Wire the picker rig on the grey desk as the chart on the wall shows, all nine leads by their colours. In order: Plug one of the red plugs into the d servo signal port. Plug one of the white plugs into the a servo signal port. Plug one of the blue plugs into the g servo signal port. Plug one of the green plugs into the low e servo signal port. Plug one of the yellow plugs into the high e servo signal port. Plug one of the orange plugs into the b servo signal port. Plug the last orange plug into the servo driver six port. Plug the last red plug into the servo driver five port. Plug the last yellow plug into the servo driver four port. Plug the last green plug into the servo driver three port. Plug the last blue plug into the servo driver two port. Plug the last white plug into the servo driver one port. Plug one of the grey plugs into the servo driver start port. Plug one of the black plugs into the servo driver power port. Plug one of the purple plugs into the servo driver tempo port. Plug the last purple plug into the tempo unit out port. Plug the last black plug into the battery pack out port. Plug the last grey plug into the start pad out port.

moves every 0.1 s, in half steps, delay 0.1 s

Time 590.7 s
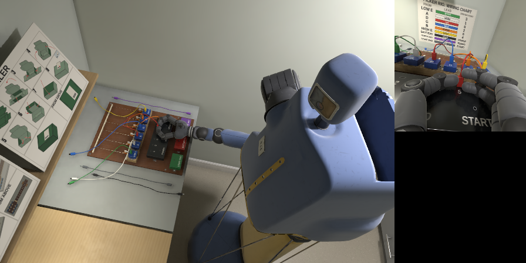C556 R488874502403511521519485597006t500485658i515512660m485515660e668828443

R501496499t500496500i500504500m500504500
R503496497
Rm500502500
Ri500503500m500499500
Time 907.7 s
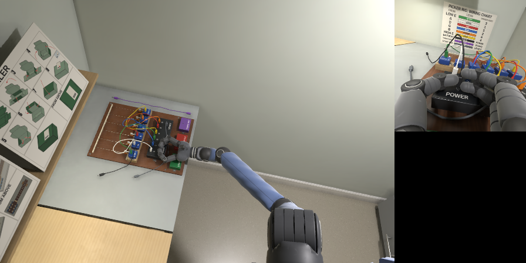C556 R492873465402514516514485598003t500485659i515511660m485511661e637824364

hold
R501508496497500500500
R500508494
hold
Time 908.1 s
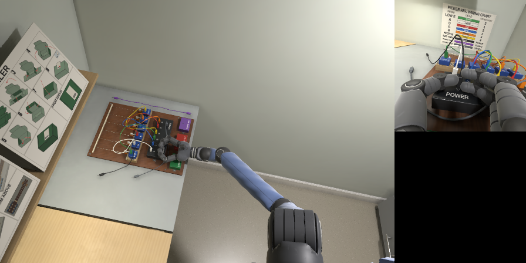C556 R492873466402513516514487598003t500485659i515511660m485511661e636824364

R498508496500500500500
hold
R501510499
hold
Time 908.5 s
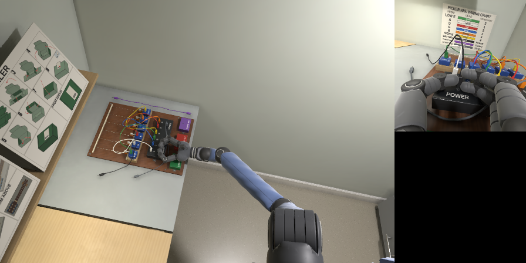C556 R492873465402513516514487598003t500485659i515511660m485511661e636824364

R504510498
R504510496
hold
R501512496
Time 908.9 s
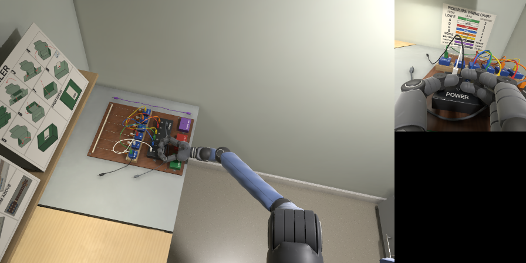C556 R492873465402513516514487598003t500485659i515511660m485511661e636824364

hold
hold
R501508496
R501504499496500499500t500516490i500487493m500486492
